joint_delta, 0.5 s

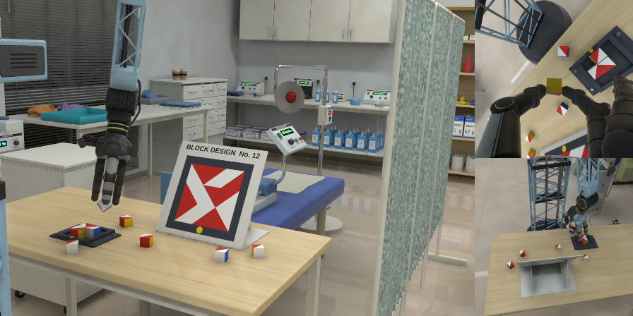R joints 20 63 12 114 -33 30 -7, 480 -87 149, -38 0 -92, 82 46 -34, 26, tips 0 -26 176, 30 112 167, 0 24 178, -30 106 171. Torso joints 769. Camera -815 -767 559, 95 23 -20, 24 -97 3

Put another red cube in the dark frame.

R305488428520402482871485t500504499i500494504m500494498r500500500
